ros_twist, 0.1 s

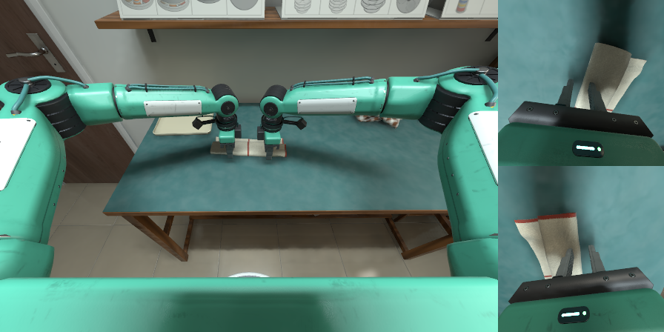R 589 -73 810, 0 0 -100, -100 -3 0, 30. L 598 69 810, 1 -1 -100, 100 3 1, 30. Base. Head 0 50. Camera 131 0 1285, 64 0 -77, 0 -100 0

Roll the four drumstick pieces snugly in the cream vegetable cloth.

right_twist: {linear: {x: 0.058, y: -0.001, z: 0.000}, angular: {x: 0.00, y: 0.00, z: 0.00}}
right_gripper: {position: 0.030}
left_twist: {linear: {x: 0.052, y: -0.001, z: 0.002}, angular: {x: 0.00, y: 0.00, z: 0.00}}
left_gripper: {position: 0.030}
cmd_vel: {linear: {x: 0.000, y: 0.000}, angular: {z: 0.00}}
head: {pan: 0.00, tilt: 0.00}
